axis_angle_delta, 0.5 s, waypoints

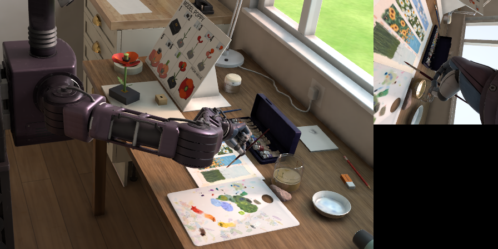R 588 -130 113, 62 -36 -70, 50 86 0, 0, tips 15 31 91, 16 45 91, 6 37 58, -8 35 51, -18 34 46. Base. Camera -155 -1288 992, 37 78 -51, 92 -37 10

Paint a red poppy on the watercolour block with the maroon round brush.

position: 2.9 2.9 -2.6; rotation: -0.43 -0.90 -0.01 4.4; gripper: 0.0; thumb: -0.1 0.2 -0.2; index: 0.1 -0.3 -0.2; middle: 0.0 0.0 0.1; ring: 0.0 0.0 0.0; little: 0.0 0.0 0.0
base: 0.0 0.0 0.0
